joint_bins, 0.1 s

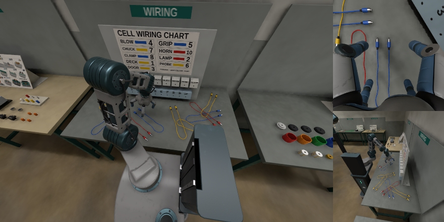R joints 45 64 6 133 -23 34 74, 191 -435 105, 29 -18 -94, -94 -22 -25, 132, tips 0 -75 157, 76 0 158, 0 76 158, -76 0 158. Torso joints 591. Base. Head -83 52. Camera -51 88 736, 7 -62 -78, -99 -12 0

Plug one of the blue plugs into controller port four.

128 128 133 130 129 122 125 177 128 132 128 124 128 128 128 124 128 132 128 128 128 128 128 128 128 128
